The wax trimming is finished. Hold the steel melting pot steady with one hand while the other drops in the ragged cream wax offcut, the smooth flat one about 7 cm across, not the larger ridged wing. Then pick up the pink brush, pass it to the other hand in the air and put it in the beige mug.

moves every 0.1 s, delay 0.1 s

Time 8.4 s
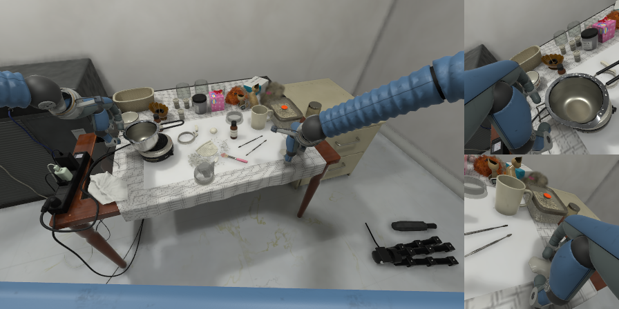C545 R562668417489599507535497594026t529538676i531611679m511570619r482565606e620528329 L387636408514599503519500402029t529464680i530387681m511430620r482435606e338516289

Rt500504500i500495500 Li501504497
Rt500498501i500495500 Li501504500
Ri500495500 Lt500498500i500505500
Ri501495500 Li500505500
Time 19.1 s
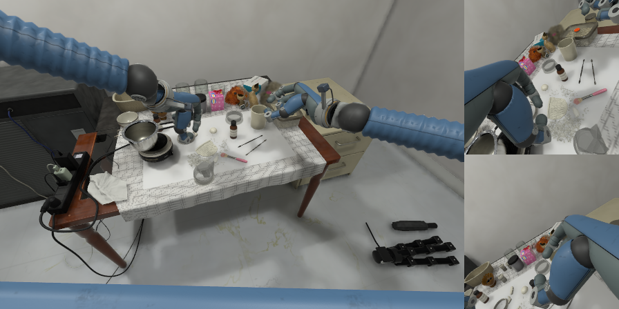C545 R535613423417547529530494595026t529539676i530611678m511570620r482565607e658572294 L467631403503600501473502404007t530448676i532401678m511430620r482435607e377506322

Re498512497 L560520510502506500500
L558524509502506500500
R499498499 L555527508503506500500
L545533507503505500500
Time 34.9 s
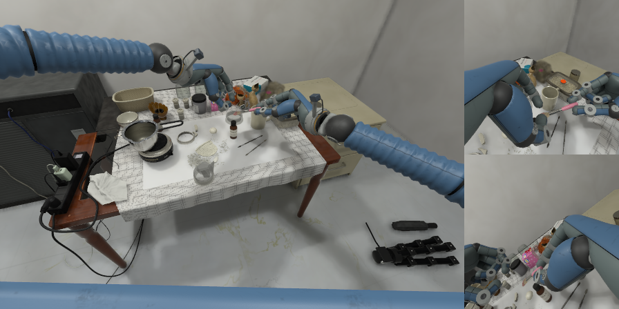C545 R528618430415543531532495595000t527557698i530589701m511572601r481569591e648589298 L495614430556582488478501402006t529448676i532402679m510430619r482435606e376531328

R511485526493500482500
R511484527492500480500
R512483529492500479500
R511482530492500478500 L499498499
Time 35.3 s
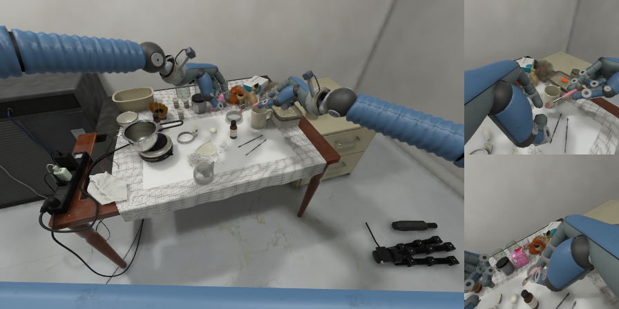C545 R532615440426562526531497595000t527557698i530590701m511572601r481569591e645569309 L492613429556582487477500403006t529448676i532401679m510430619r482435606e374531327

R510482530492500478500
R510483530492501478500
R509483530493501478500
R509484530493501478500
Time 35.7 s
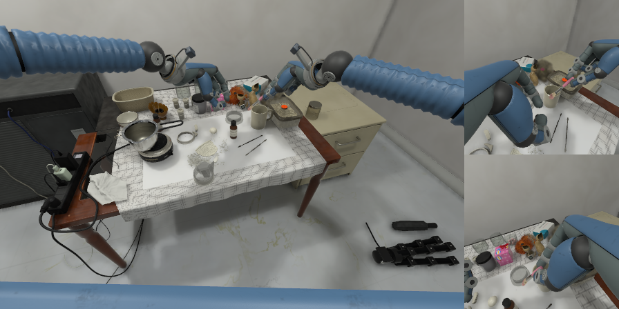C545 R537611450444581518529499596000t527557698i530590701m511572601r481569591e634553321 L492613429556582487477500403006t529448676i532401679m510430619r482435606e375531327

R509484530493501478500 L500498498
R508486528494501480500e442477531
R507488526495501481500e442484527
R505497518497501486500e453493519
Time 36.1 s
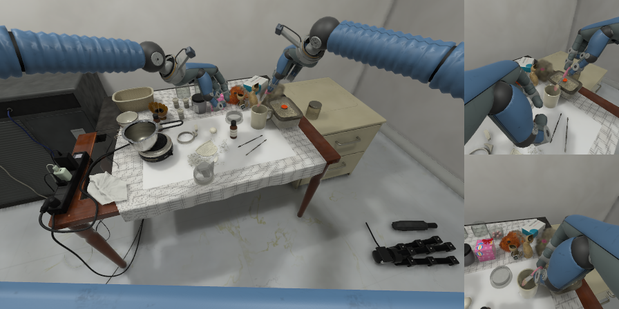C545 R542607460465593510529501596000t527557698i530590701m511572601r481569591e617543330 L492613429556582487477500403006t529448676i532401679m510430619r482435606e375531327

R503506511499501491500e468500512
R502511503e482509508
Re490508504
R500501499
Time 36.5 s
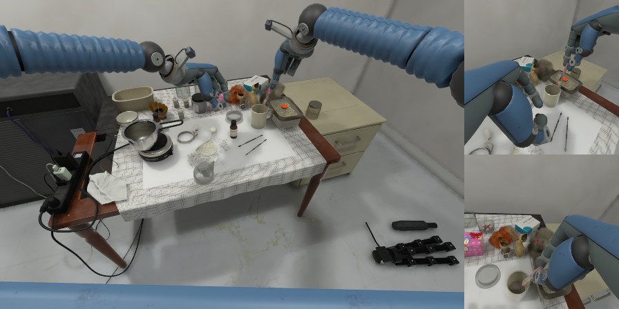C545 R544609464475597507529501596000t527557698i530590701m511572601r481569591e611542333 L492614429556582487477500403006t529448676i532401679m510430619r482435606e375531326

hold
hold
hold
hold
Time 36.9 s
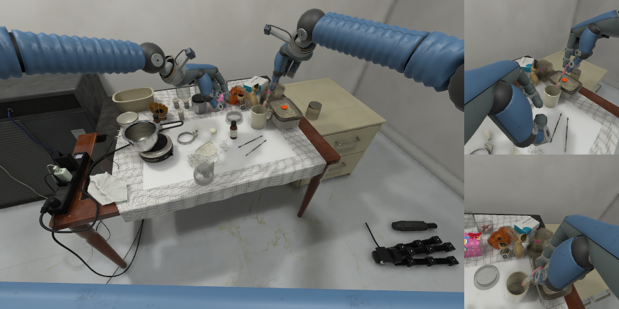C545 R543610464475597508530500595000t527557698i530590701m511572601r481569591e611542333 L492614429556582487477500403006t529448676i532401679m510430619r482435606e375531326

hold
R501498498
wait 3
R501502503
R501507508
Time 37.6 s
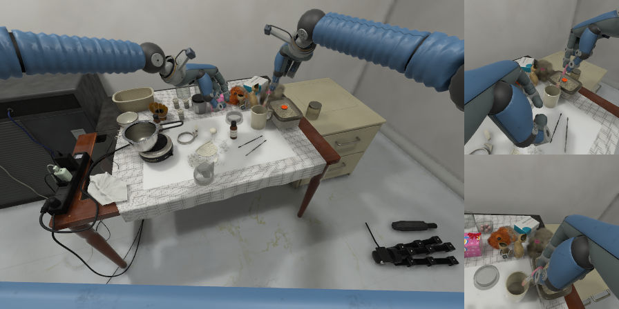C545 R544610464475597508530500595000t527557698i530590701m511572601r481569591e611543333 L492614429556582487477500403006t529448676i532401679m510430619r482435606e375531326

R498518510
R494527508
R490536503e477525508
R489539500e480527506
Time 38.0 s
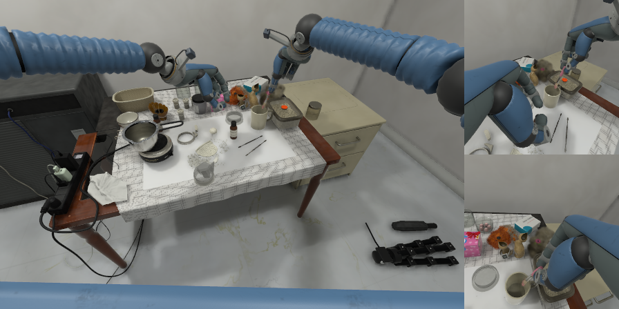C545 R543617468475597507529501596000t527557698i530590701m511572601r481569591e606546334 L492614429556582487477500403006t529448676i532401679m510430619r482435606e375531326

R488540498e482528503
R490538498e482525503
R490531498e481521504
R492525497e483519503
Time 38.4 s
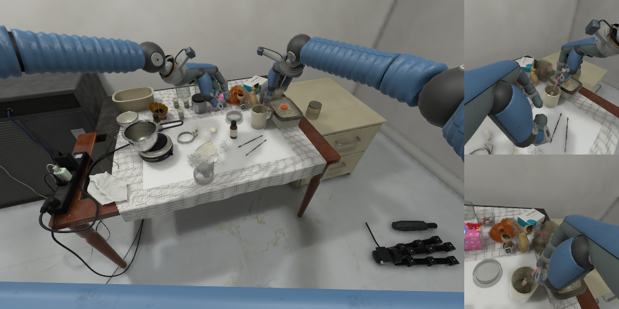C545 R539630468475597507530500596000t527557698i530590701m511572601r481569591e602554335 L492613429556582487477500403006t529448676i532401679m510430619r482435606e375531326

R494517498
R497512498
R498507498
hold
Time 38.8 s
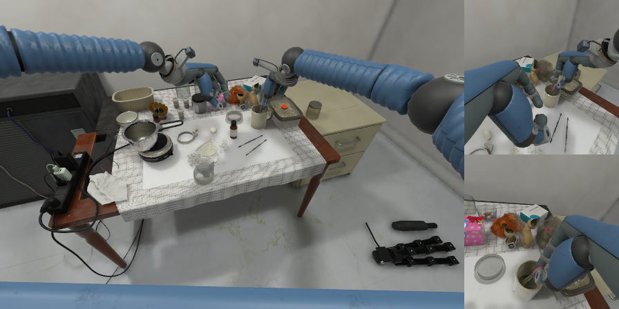C545 R537637468475597508530500595000t527557698i530590701m511572601r481569591e601556335 L492613429556582487477500403006t529448676i532401679m510430619r482435606e375531326

hold
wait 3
Rt501504499i501496499
Rt500499500i500499500
Rt500499500i500501500
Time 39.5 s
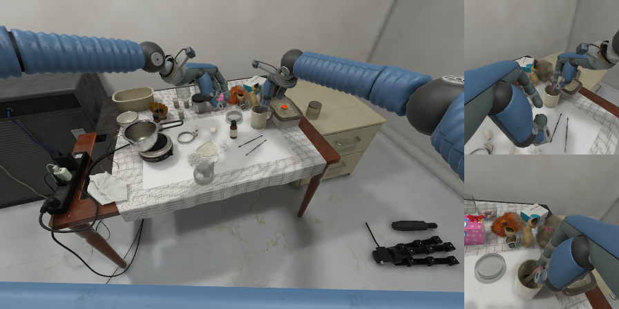C545 R537637468475597508530500595000t527557698i530590701m511572601r481569591e601556335 L492613429556582487477500403006t529448676i532401679m510430619r482435606e375531326

Rt500498500i500503500
Rt500497500i499504500
Rt500497500i499504500
Ri499505500m500500503r500498504
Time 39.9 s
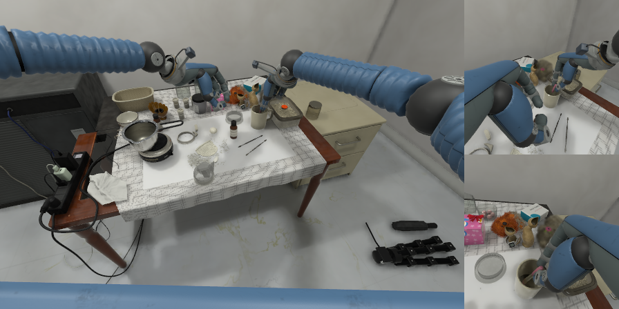C545 R537638468475597508530500595003t526553698i529593701m511572601r481569591e601556335 L492613429556582487477500403006t529448676i532401679m510430619r482435606e375531326

Rt500501500i500503500m500495507r500498508
Rm500500508r500498509
Ri500500499m500500505r500499509
R500494498m499503508r500498507
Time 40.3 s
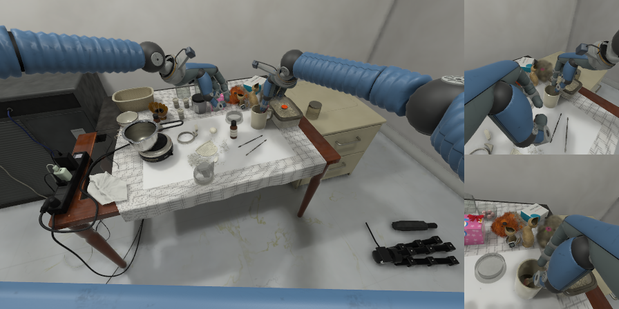C545 R537638468475597508530500595004t526553698i529597701m511570609r482566600e601556335 L492613429556582487477500403006t529448676i532401679m510430619r482435606e375531326

R500489498r500499505
R501478498
R502467496m500500503
R506458491e505485501
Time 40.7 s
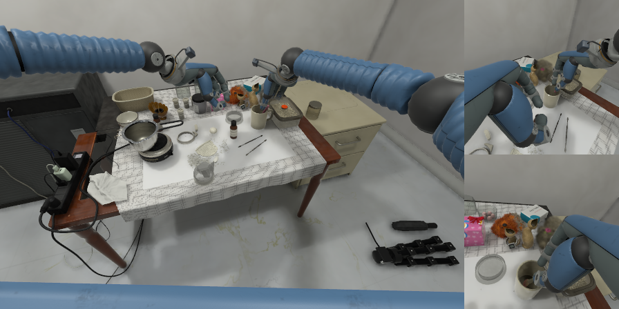C545 R537634468475596508530499595005t526554698i529596700m510572616r482565606e602553335 L492613429556582487477500403006t529448676i532401679m510430619r482435606e375531326

R512452483m500499502e517482497
R517453477m500499502e525482493
R519458474e528484490
R518466476
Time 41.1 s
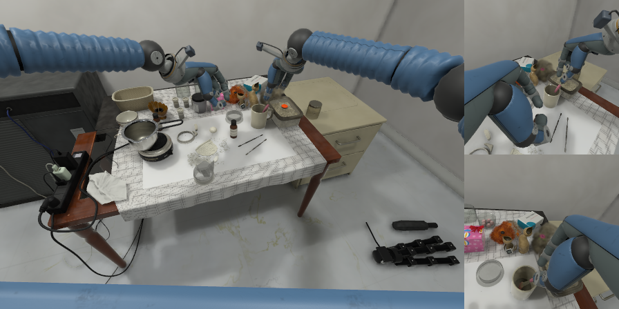C545 R541618462476597509530498595004t526554698i529596700m510570619r482565606e613544332 L492613429556582487477500403006t529448676i532401679m510430619r482435606e375531326

R513475481
R508486487
hold
hold
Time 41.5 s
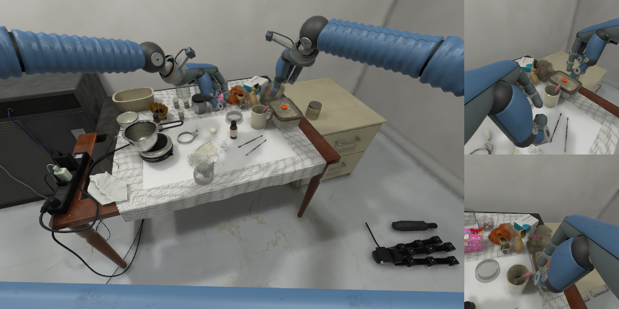C545 R545610457475596509530499595004t526554698i529596700m511570619r482565606e620542329 L492613429556582487477500403006t529448676i532401679m510430619r482435606e375531327

hold
hold
hold
hold
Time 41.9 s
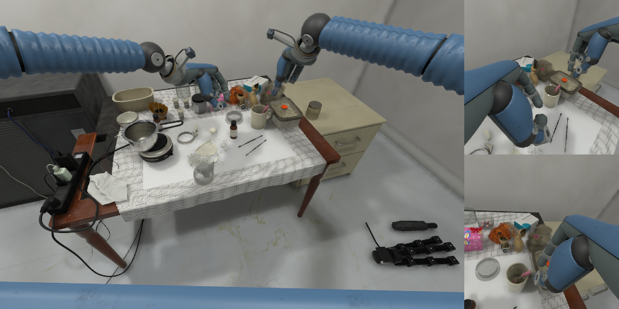C545 R545610456475597508530500595004t526554698i529596700m511570619r482565606e619542329 L492613429556582487477500403006t529448676i532401679m510430619r482435606e375531326

hold
R500498499
hold
hold
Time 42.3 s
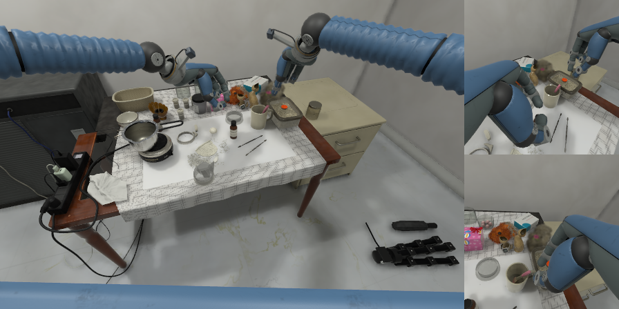C545 R545610456475597508530500595004t526554698i529596700m511570619r482565606e619542329 L492613429556582487477500403006t529448676i532401679m510430619r482435606e375531326

hold
hold
hold
hold
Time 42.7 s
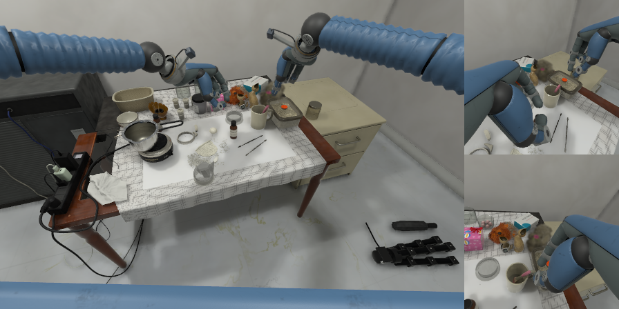C545 R545610457475597508530500595004t526554698i529596700m511570619r482565606e619542329 L492613429556582487477500403006t529448676i532401679m510430619r482435606e375531326

done
